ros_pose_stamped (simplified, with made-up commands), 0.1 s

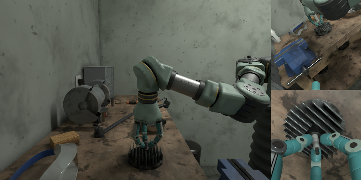R 552 -365 949, -10 -12 -99, 55 82 -15, 15, tips 0 -15 147, 14 8 147, -14 8 147. L 408 51 1074, 32 -94 -12, -94 -33 12, 142, tips 0 82 147, 71 -41 147, -71 -41 147. Camera 909 -22 1209, -66 -73 -17, -75 67 1
right_pose: {position: {x: 0.5522, y: -0.3645, z: 0.9487}, orientation: {x: -0.292, y: -0.953, z: 0.070, w: 0.030}}
right_gripper: {position: 0.0152}
right_thumb: {thumb_x: 0.0000, thumb_y: -0.0146, thumb_z: 0.1467}
right_index: {index_x: 0.0139, index_y: 0.0083, index_z: 0.1465}
right_middle: {middle_x: -0.0139, middle_y: 0.0082, middle_z: 0.1466}
left_pose: {position: {x: 0.4081, y: 0.0505, z: 1.0739}, orientation: {x: 0.633, y: -0.400, z: 0.515, w: 0.417}}
left_gripper: {position: 0.1421}
left_thumb: {thumb_x: 0.0000, thumb_y: 0.0820, thumb_z: 0.1466}
left_index: {index_x: 0.0711, index_y: -0.0410, index_z: 0.1465}
left_middle: {middle_x: -0.0711, middle_y: -0.0410, middle_z: 0.1465}

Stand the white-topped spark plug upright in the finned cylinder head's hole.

right_pose: {position: {x: 0.5503, y: -0.3670, z: 0.9507}, orientation: {x: -0.293, y: -0.955, z: 0.045, w: 0.019}}
right_gripper: {position: 0.0067}
right_thumb: {thumb_x: 0.0000, thumb_y: -0.0096, thumb_z: 0.1467}
right_index: {index_x: 0.0099, index_y: 0.0053, index_z: 0.1465}
right_middle: {middle_x: -0.0099, middle_y: 0.0052, middle_z: 0.1466}
left_pose: {position: {x: 0.4080, y: 0.0504, z: 1.0740}, orientation: {x: 0.633, y: -0.400, z: 0.516, w: 0.417}}
